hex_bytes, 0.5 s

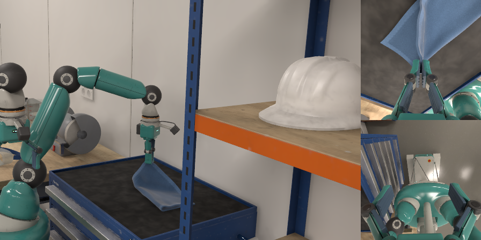R -392 402 1108, 0 100 0, -80 0 -59, 96. L -89 521 1622, 0 100 0, -32 0 -95, 3. Camera 1597, 1 22 97, 100 -4 0

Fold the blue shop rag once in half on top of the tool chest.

8008008008008008000008A9492A63803812801FF8
